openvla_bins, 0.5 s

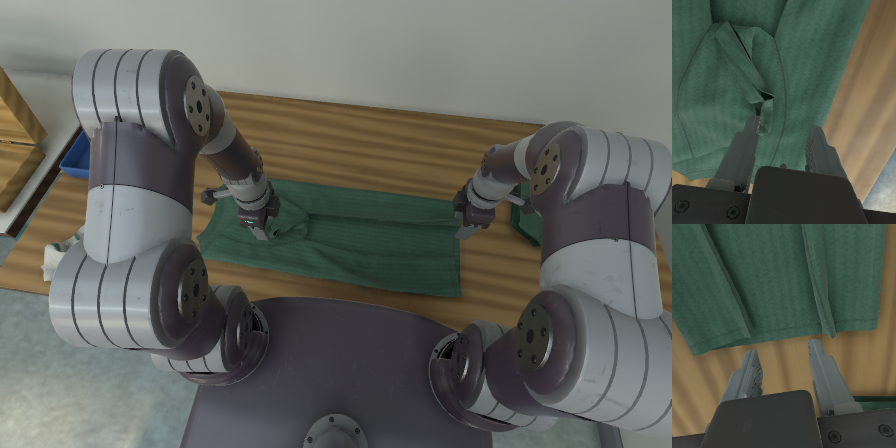R 299 2 774, 0 47 88, 14 -87 47, 45. L -165 3 764, 0 46 89, -14 88 -46, 45. Base. Head 8 62. Camera 794, 0 -47 -88

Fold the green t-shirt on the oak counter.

101 126 129 128 128 128 123 128 128 128 128 128 128 121 129 101 128 128 128
